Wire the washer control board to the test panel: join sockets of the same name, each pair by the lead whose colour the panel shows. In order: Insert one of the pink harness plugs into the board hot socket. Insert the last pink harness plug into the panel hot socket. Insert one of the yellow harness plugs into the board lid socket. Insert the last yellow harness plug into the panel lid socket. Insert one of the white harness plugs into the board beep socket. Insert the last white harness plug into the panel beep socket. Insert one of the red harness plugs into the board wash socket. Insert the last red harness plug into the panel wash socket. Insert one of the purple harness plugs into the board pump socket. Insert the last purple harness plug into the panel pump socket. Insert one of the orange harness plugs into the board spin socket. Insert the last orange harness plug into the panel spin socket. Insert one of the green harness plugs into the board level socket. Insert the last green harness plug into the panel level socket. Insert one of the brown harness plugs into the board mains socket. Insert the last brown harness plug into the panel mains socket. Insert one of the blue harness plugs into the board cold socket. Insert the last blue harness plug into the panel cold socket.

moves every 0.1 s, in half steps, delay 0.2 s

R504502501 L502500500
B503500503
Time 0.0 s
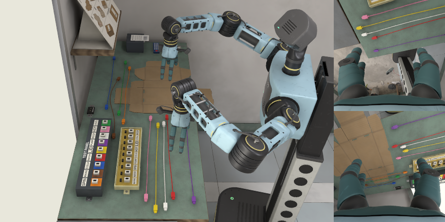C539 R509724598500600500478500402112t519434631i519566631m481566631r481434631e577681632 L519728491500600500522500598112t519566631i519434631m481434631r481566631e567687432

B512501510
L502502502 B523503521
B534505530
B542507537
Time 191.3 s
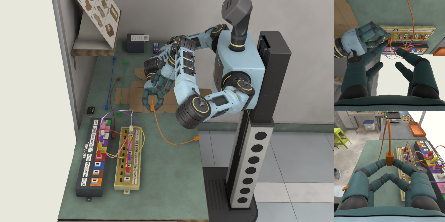C539 R492746552503543410400500497009t519488630i519513631m481506628r481495628e521734671 L498715549458591499503500400027t518522631i519478631m481478631r481522631e528686476

hold
Rr500503498
R502502502
R502502504
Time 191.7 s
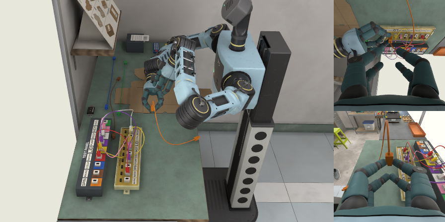C539 R492746552503543410400500497010t518487631i519514631m481507628r481494628e521734671 L498715549458591499503500400027t518522631i519478631m481478631r481522631e528686476

Ri500488495m500497499r500503499
hold
hold
hold
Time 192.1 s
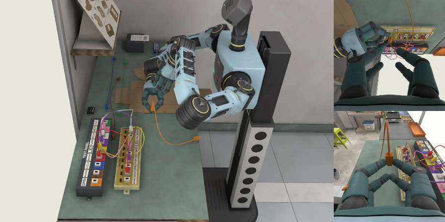C539 R492746553503543410400500497010t518488631i519514631m481507629r481493628e521734672 L498715549458591499503500400027t518522631i519478631m481478631r481522631e528686476

L496518498502500502500t500497499i500504499m500503499r500497499
L488538495506498503500t500492497i500513496m500513496r500488496
L473566492510498505500t500497499i500505499m500505499r500495499
L463586491512496505500t500492498i500513496m500513496r500487496
L461592495t500503502i500495502m500495502r500504502
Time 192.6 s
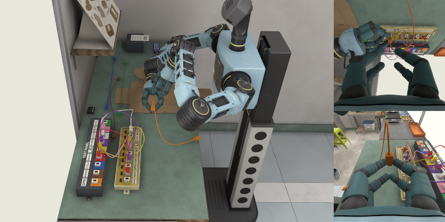C539 R492746553503543410400500497010t518488631i519514631m481507629r481493629e521734672 L496720548457590501504503400014t518516629i519486629m481485629r481515629e529689474

L464586499i500494502
L472568501502500502500
L480548502t500496500i500502501m500502501r500498501
L490528501t500495500m500504500r500497500
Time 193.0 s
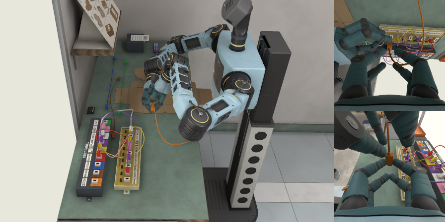C539 R492746553503543410400500497010t518488631i519514631m481507629r481493629e521734672 L490733548456590504505507400020t518519631i519483631m481482630r481518630e530696472

L496516502t500495500m500504500r500496500
Lt500496500i500505500m500504500r500496500
L500504502t500496500m500504500
Lt500499500i500499500r500496500
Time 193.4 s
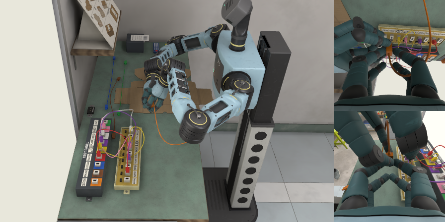C539 R492746553503543410400500497010t518488631i519514631m481507629r481493629e521734672 L488737548455589504505507400011t518513631i519487631m481486631r481514631e530698472

Rt500505499i499491497m500498499r500502499 Lt500489495i500517492m500515493r500485493
R502500502t500502500i500497499m500499500r500501500 Lt500479488i500532480m500529482r500471482
R503498506t500499500i500501500m500501500r500499500 Lt500477486i500536476m500530479r500470479
R502492520500500502500t500497500i500503500m500503500r500497500 Lt500479489i500533479m500524484r500476484
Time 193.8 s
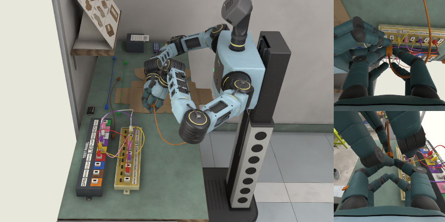C539 R492746553503543410400500497011t518487631i519514631m481507629r481493629e521734672 L488737548455589504505507400006t518511630i519488631m481495628r481505628e530698472

R502486540502498504500t500495499i500505500m500505500r500495500 L502500498t500476486i500538473m500529479r500472479
R500478570509492511500t500493499i500507499m500510501r500490501 L496498482t500472482i500543464m500534471r500466471
R501474596516486523500t500495500m500509502r500491502 L488494459t500471481i500544463m500535470r500465470
R502480612527478538500t500496500i500503500m500509502r500491502 L477488420498500500500
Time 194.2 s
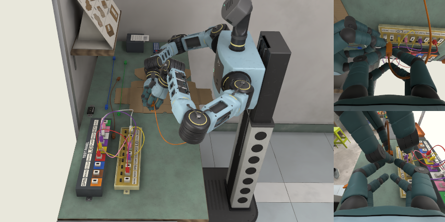C539 R492744558503545411400498496021t518482631i519519631m481512629r481488629e523733676 L488737547455589504505507400005t518510629i519489630m481495628r481505627e531698471

R507488618539470551500m500506501r500494501 L465482383496500498500e585496440
R509498618547462558500m500505501r500495501 L455478351
R509502618552456562500 L449478338496500498500
R507504618554452559500 L449486338494502499500
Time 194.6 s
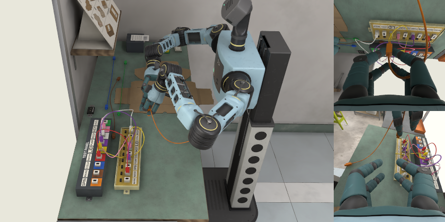C539 R492742574502557418403480484028t518478631i519522631m481520631r481480631e526728684 L484735535456590504504506400005t518510629i519489630m481496628r481505627e538698466

R505504620553448557500 L453504352
R505504620555444553500 L462546385494502499500
R507506620557442549500 L471590420494500501500
R507506620558440545500 L480632454492500501500
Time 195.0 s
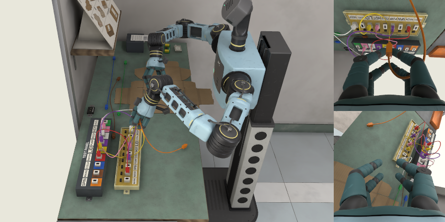C539 R493742595498580440425459448028t518478631i519522631m481522631r481478631e531717693 L475734508457590502503504400005t518510629i519489630m481496628r481505627e555699457

R509508618558436541500e522458524 L482652478
R507506618559434535500 L475648492494500499500
R507508618561432529500 L466626499
R506506616560434525500 L464592501e457516516
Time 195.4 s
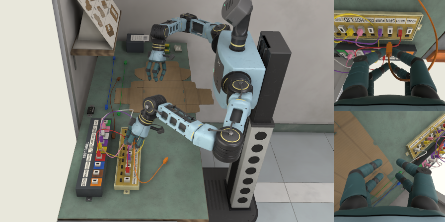C539 R494744614492593465458465416028t518478631i519522631m481522631r481478631e535711697 L471755502457590499503501400005t518510629i519489630m481496628r481505627e556704457

R508508608558438521500 L468560503
R508506588548448518500 L480532504
R508504566535462513500 L490514503
R506502540523476506500
